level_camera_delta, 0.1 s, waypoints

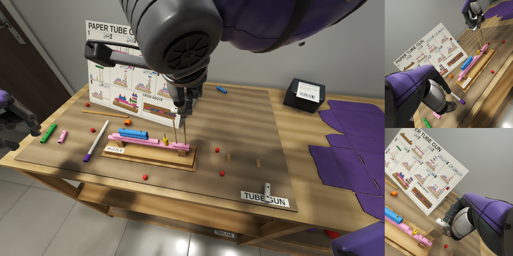R -18 228 256, 0 100 0, 14 0 99, 8, tips 15 35 124, 24 57 125, 6 58 125, -10 42 56. L -334 236 180, 0 100 0, -50 -1 -87, 11, tips 15 -28 125, 15 -66 126, 7 -43 74, -10 -40 66. Base. Head -15 49. Camera 428, 0 75 66, 100 0 0

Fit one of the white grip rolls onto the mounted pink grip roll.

R495499486499503500492t501513496i499493497m499494497r500499500 L500500500501501500501t500501500i499500500m500500500r500500500 B500500500 E505496
